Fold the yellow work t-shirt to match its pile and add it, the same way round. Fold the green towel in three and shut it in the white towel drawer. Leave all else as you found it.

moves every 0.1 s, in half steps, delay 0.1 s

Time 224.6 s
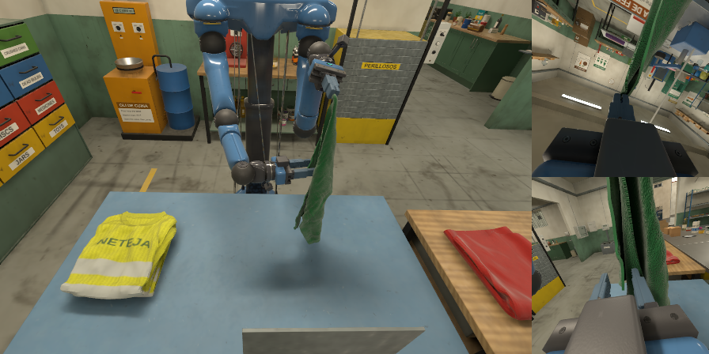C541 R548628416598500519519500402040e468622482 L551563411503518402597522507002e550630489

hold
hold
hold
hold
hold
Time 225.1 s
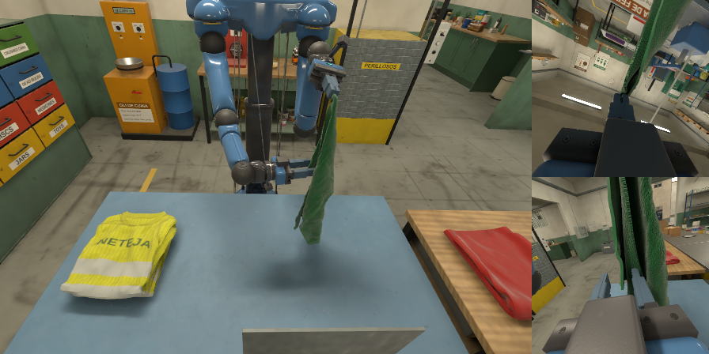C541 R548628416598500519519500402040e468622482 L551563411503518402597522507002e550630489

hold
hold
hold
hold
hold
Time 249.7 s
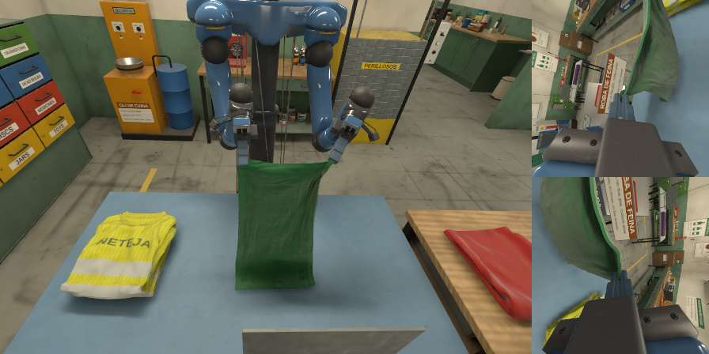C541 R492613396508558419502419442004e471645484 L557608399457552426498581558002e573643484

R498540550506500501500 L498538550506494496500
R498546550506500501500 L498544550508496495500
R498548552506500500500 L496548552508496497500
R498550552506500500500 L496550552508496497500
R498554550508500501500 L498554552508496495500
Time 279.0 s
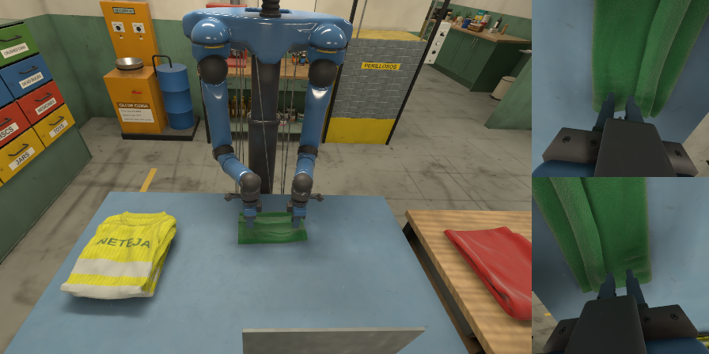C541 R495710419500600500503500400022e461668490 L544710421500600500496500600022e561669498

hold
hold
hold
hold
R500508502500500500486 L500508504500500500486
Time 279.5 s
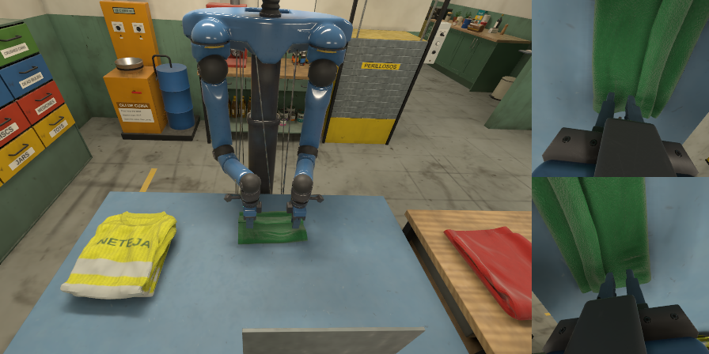C541 R495710419500600500503500400022e461668490 L544710421500600500496500600022e561668497

R500516506 L500514506
R501518508500498500500 L501516508
R501518508 L501516508
R499520508 L499520508
R499522508 L499522508
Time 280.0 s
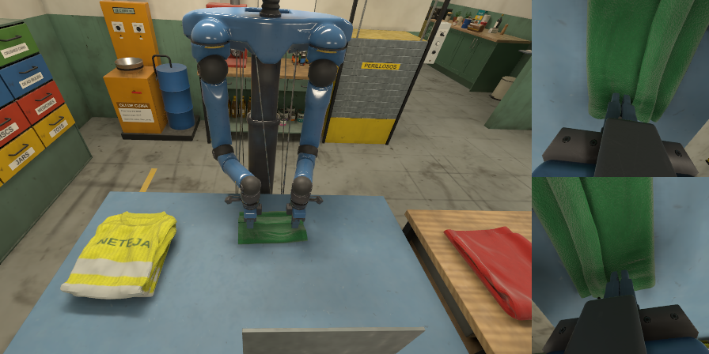C541 R496715420500600500504500400006e461668491 L544714422500600500496500600007e561669499

R501520508 L501520508
R501516508500500498500 L501516508
R499508512 L499508512
R499502516 L499502516
R500498520 L500500520500500498497
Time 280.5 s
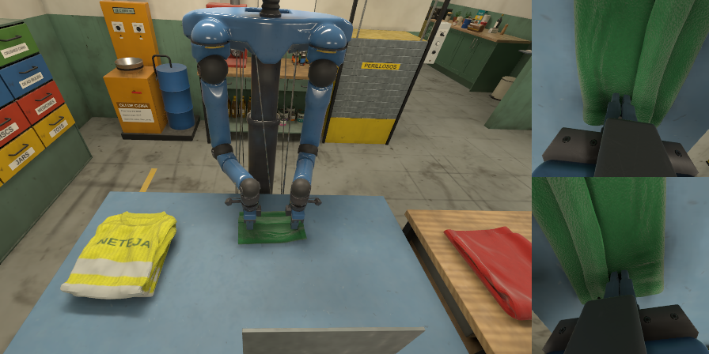C541 R495719423500600500504500400006e459668494 L544719425500600500496500600007e562669502

R500498522 L498500524
R500500524 L498498526
R498500528 L500498526
R498500528 L500500528500500502508
R498500530 L498500530
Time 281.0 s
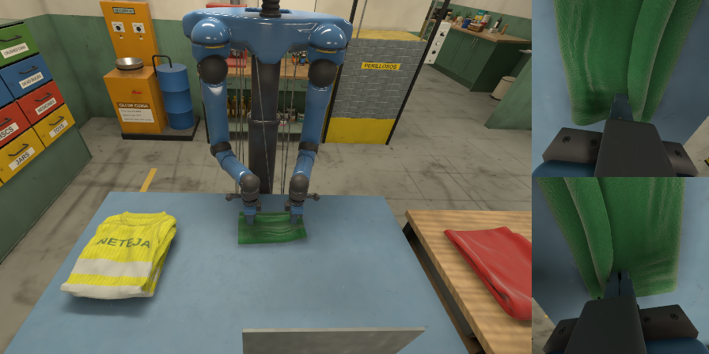C541 R495719430500600500504500400006e457669499 L543719432501600500496500600000e564669508

R500498530 L498500528
R500498528 L498500528
R498500528 L498500528
R498500528 L500500530
R498500530 L500498530
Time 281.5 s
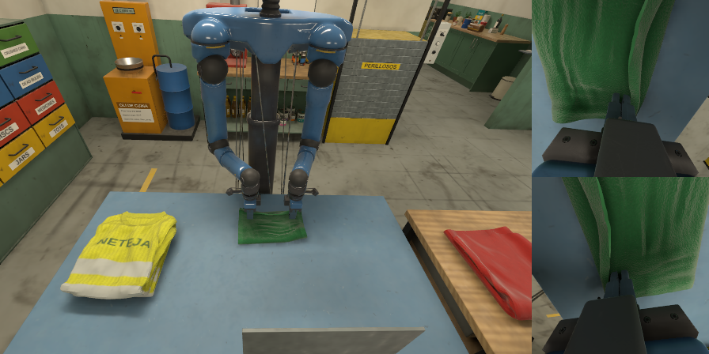C541 R495719438500600500504500400006e453669505 L543719440500600500496500600006e566668515

R499500532 L499500532
R499500532 L499500532
R499500532 L499500532
R498500530 L498500530
R500500530 L498500530
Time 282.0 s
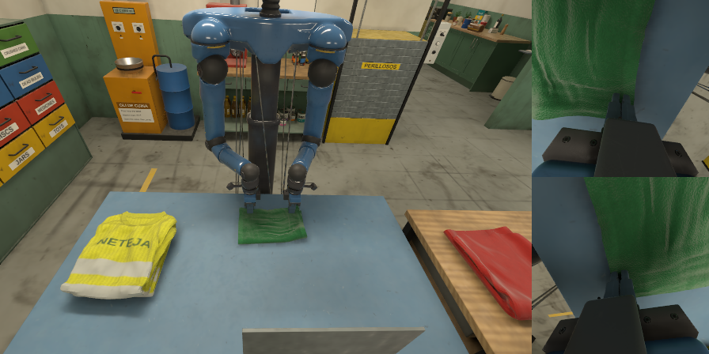C541 R494719446500600500504500400006e449668511 L543719448500600500496500600006e569667523

R500500528 L500498528
R498498526 L500498524
R498494520498500500500 L498496522496500498500
R499490518494500500500 L497490518492500499500
R499482518492500499500 L499480516492500501500
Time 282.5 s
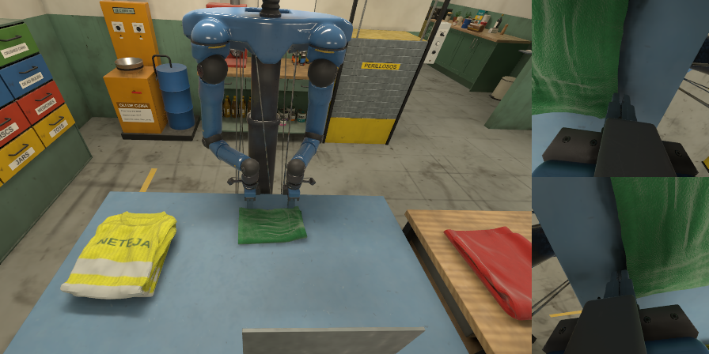C541 R494718453500600498504498400006e445667516 L542718455501600498496502600006e573665529

R499474516490500499500 L501474516492500501500
R499468514490500501500 L499470514490500499500
R501470512492500501500 L499470512492500499500
R500482506 L500480506496500500500
hold
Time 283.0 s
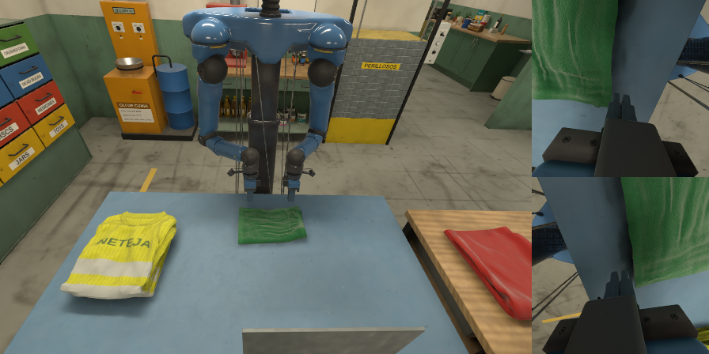C541 R494711457500599490504490401006e439666519 L542711459501599490496510599006e578663535

R500500500500500500500
R500500500
hold
B495501500
B485502500
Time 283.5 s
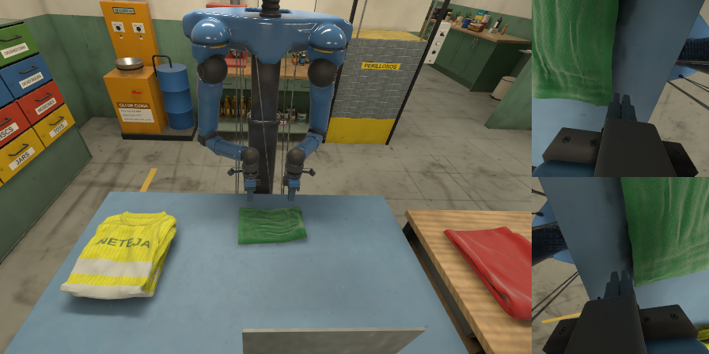C541 R494711457500599490504490401006e438666519 L542710459501599490496510599006e578663535

B474503500
B464504500
B455505500
B447506500
B442507499
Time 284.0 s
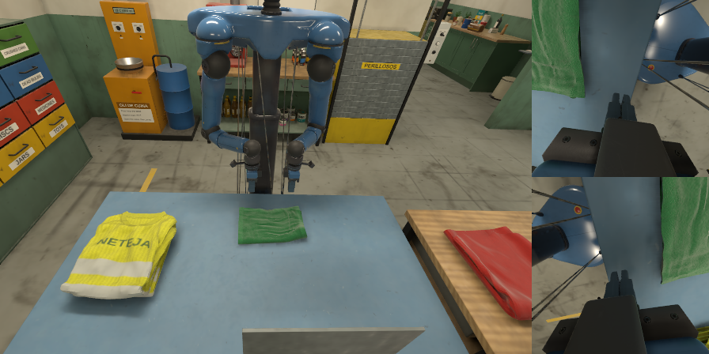C541 R495711476500599490504490401006e440666535 L544710477501599490496510599006e579663551

B438507499
B436508500
B435508500
B437507500
B440507500
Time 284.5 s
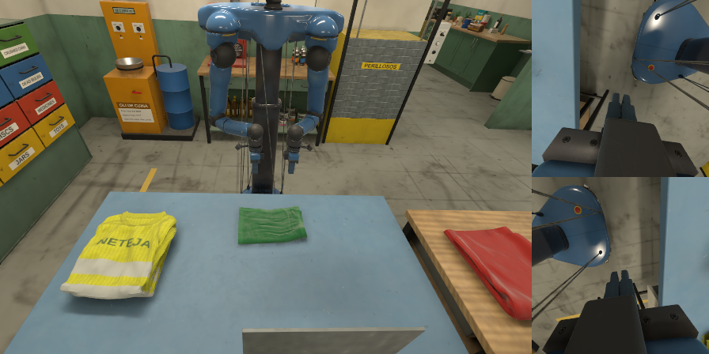C541 R498710511500599490504490401006e443666570 L547710513501599490496510599006e582663586

B445507500
B451506499
B458504499
B467504500
B477503500
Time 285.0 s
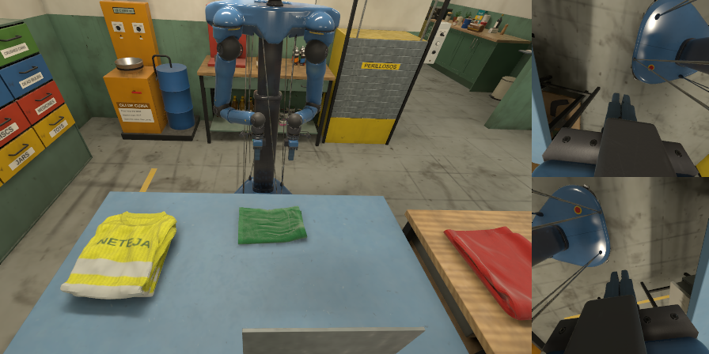C541 R500710540500599489504489401006e445666600 L549710541501599489496511599006e585663615

B488501500
hold
hold
hold
hold
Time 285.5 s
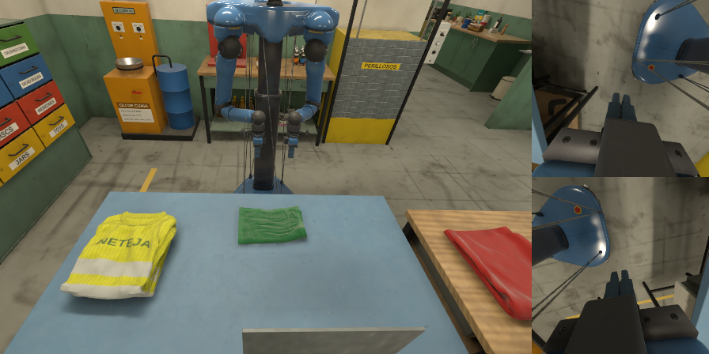C541 R501711543500599490504490401006e445666606 L549710545501599490496510599006e585663622

hold
hold
hold
hold
hold
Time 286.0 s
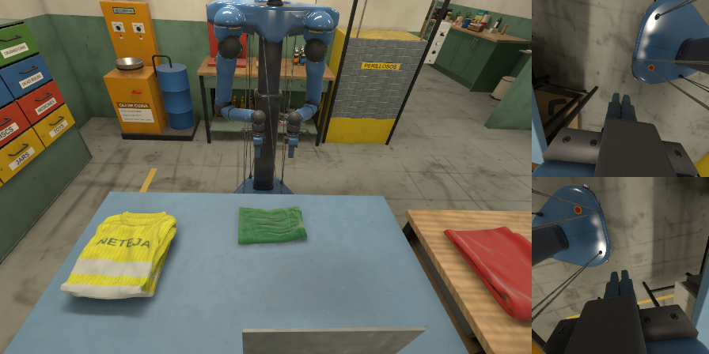C541 R501710544500599490504490401006e445666606 L549710546501599490496510599006e585663622

L500500500
R495500490500506500534
R485502469498520498500
R478502452498530496500
R476504448498532494500
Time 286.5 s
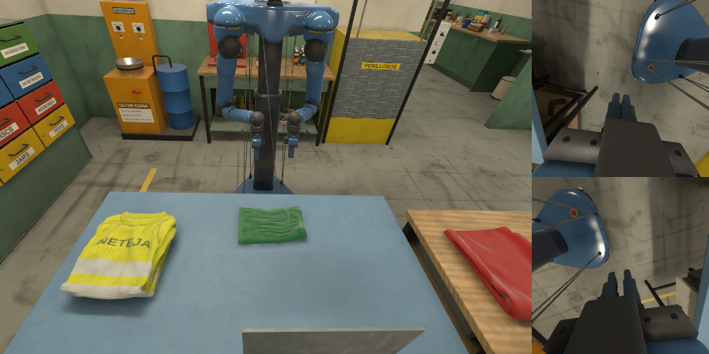C541 R499711539500599489494489401021e447666606 L549710546501599490496510599006e585663622

R476504448498532494500 L500500498
R474504450498530496500
R472504454496532496500
R472506456496532496500
R472506458498532496500
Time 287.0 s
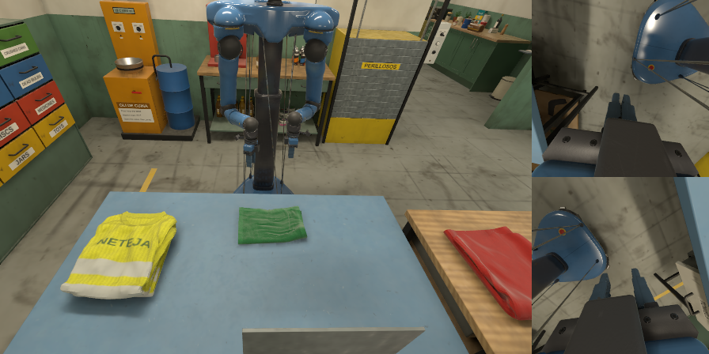C541 R491712525502599486463488408040e454667604 L549710545501599490496510599006e585663622

R473506460498532496500
R471506462498530496500
R469506466498532496500
R469506470496532496500
R468506475496532496500
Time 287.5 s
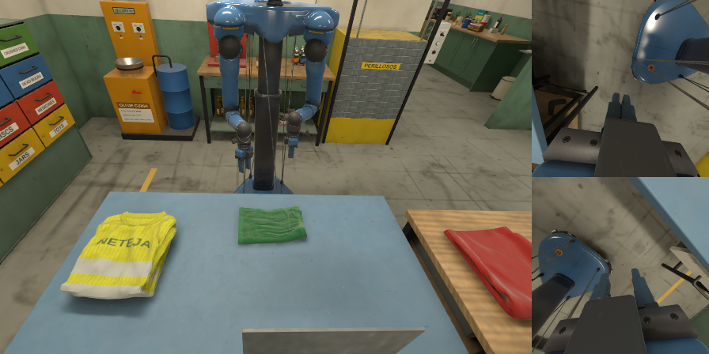C541 R483714515501599484436489424040e459668600 L549710545501599490496510599006e585663622

R468508479498532496500
R468508481495532492500
R466508483493532491500
R464508483493534491500
R464510483495534490500
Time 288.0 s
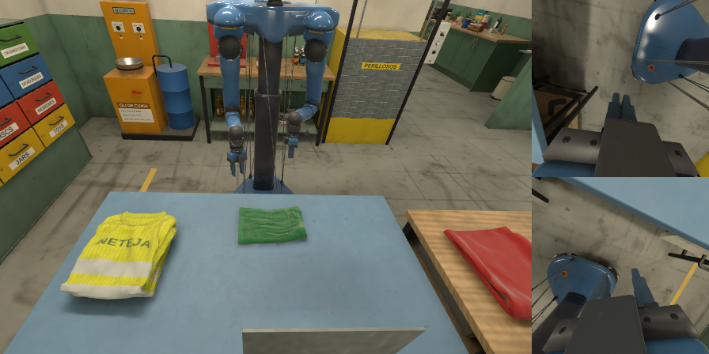C541 R474717509503598479415491447040e460668599 L549710545501599490496510599006e585663622

R462510483495534490500
R462510483493534491500
R463512485493532491500
R461512485493532491500
R459512485493534491500
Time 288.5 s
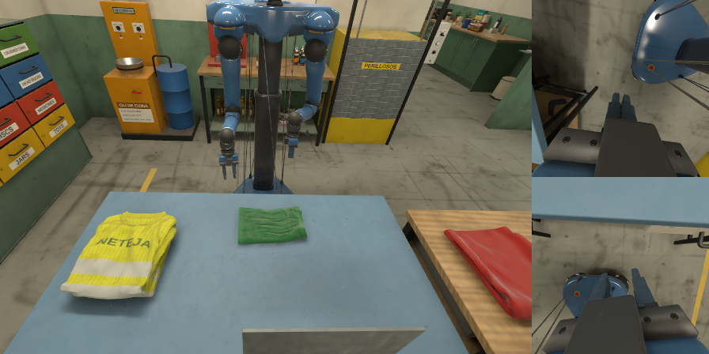C541 R464720504505596473403498478040e462668600 L549710545501599490496510599006e585663622

R459512487495534488500
R459512487495534488500
R459512487493532491500
R459512489493532491500
R459512491495534490500
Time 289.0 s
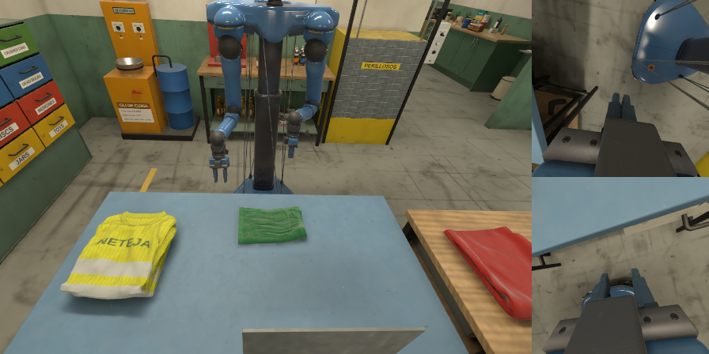C541 R452723500505594466401509510040e464668599 L549710545501599490496510599006e585663622

R459512491495534490500
R457512494493534491500
R457512495493534491500
R459512495493532489500
R459510495493530485500
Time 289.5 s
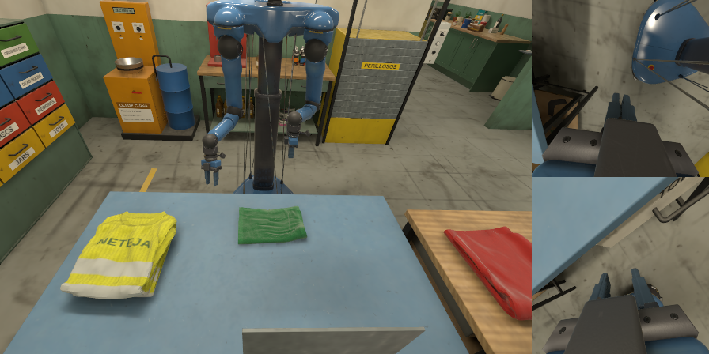C541 R440727498502591460411520540040e465668598 L549710545501599490496510599006e585663622

R460510497491528483500
R460510497490528481500
R460510497490528481500
R460512499491528483500
R460510499489528483500
